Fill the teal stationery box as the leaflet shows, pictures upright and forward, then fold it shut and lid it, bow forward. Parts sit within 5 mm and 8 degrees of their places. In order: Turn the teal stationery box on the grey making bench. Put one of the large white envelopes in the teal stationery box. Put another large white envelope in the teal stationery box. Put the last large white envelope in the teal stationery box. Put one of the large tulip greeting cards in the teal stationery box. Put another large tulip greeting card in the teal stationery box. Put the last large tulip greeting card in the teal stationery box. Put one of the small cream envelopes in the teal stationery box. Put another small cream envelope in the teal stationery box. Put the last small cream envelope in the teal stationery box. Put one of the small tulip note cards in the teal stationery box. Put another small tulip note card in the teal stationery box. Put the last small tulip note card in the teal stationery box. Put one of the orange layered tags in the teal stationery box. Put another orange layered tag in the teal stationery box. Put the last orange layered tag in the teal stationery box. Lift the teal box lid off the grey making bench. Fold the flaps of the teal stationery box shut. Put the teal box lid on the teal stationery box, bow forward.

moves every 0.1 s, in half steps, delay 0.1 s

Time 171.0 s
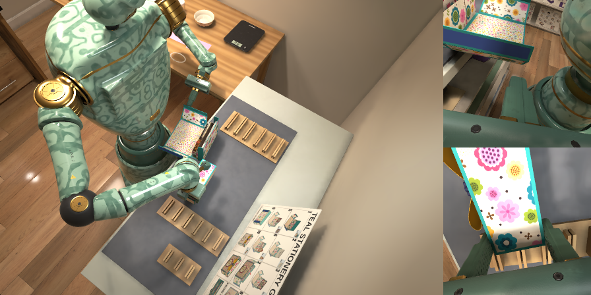C563 R486743326501600500587499451061e422672294 L479759430463541416408500540000e452714527

R498408502 L484534461500498500500
R502410504 L485528465
R517424519500498502500 L485520467
R533446537500496502500 L487516469
R548472554500494500500 L489512474
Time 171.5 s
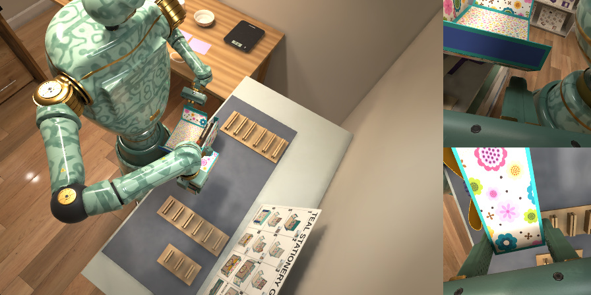C563 R489722330500600499588500453061e426661295 L474766420464540416408500540000e449722519

R558492562500492500500 L491506480
R559508566500492500500 L494496490
R559514566500494498500 L498486498
R558512562500494498500 L500478502
R552508556500494500500 L500472502498500500500e498494506
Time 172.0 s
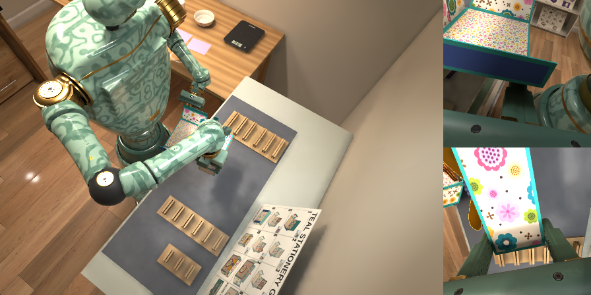C563 R505723348500600499591500459061e446662307 L473765417464541416408500540000e449723518

R538504542 L500460498492500504500
R523502527502498498500 L504450496486500505500
R510500510 L508446492484500507500
R502500502 L512446490484500507500e512502502
L518448489488500506500e518504499
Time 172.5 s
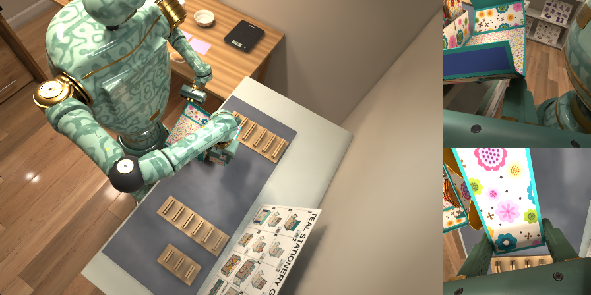C563 R511724355500600500592500460061e452663313 L475751416462529412408500539000e451722520

L523454487e528504501
L527458485e536504499
L531462485e542506498
L535466485504500496500e550506498
L537470483510498494500e558504496
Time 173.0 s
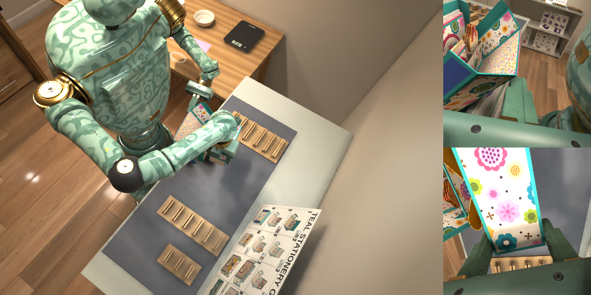C563 R511724355500600500592500460061e452663312 L483740412462528412408500540000e462723520

L537474483512498494500e560502492
L535482485510500494500e556502490
L531488485510500496500e551502488
L527492487508500496500
L520494491506500496500
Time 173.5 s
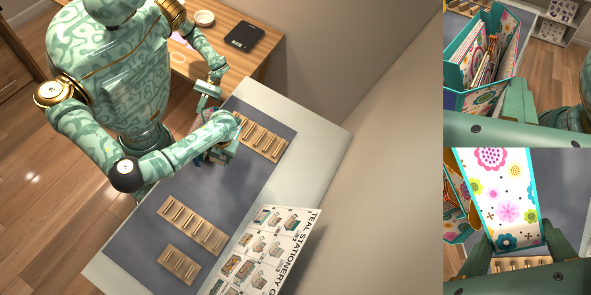C563 R511724355500600500592500460061e452663313 L492736407463539415408500540000e477723517

L516494495
L510496496
hold
hold
hold
hold
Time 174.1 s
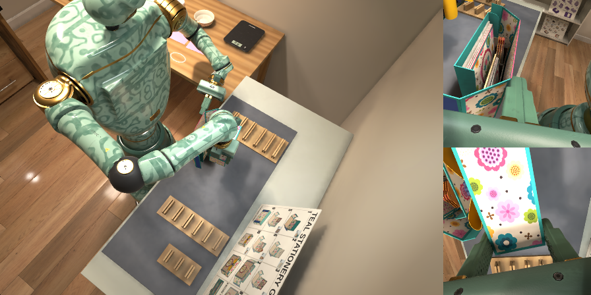C563 R511724355500600500592500460061e452663313 L495735406464540416408500540000e480723516

L502500500502500500500
L504500498
L506500496
L506500496
L506500498
L504498500
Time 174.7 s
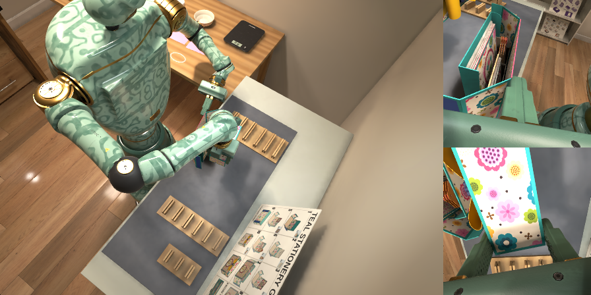C563 R511724355500600500592500460061e452663313 L496735406464541416408500540000e482723515

L498500508
L493502518
L505506534e481486523
L522508547498500500529e481480527
L538514544490500504500e483490517
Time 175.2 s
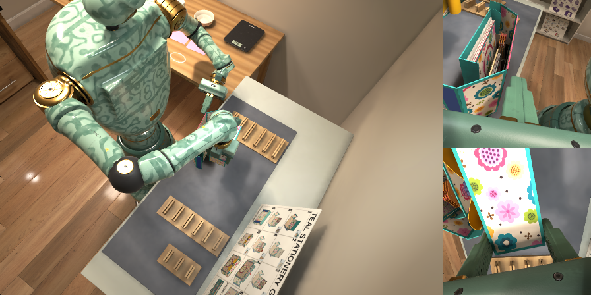C563 R511724355500600500592500460061e452663313 L498736411464541416408500539000e479720520

L549520530482500507540
L553522514480500509535
L550520500486498507531
L538516492
L524510491498500500500
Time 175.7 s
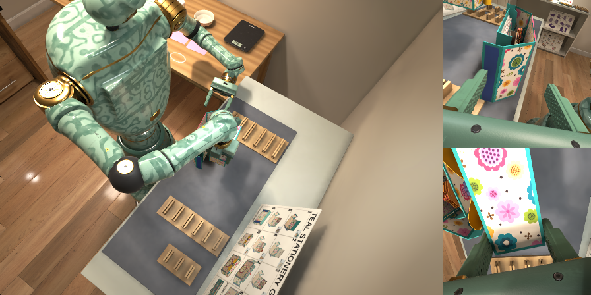C563 R511724355500600500592500460061e452663312 L511741416463526411408500539080e481723517

L512504494
hold
hold
hold
L494502490
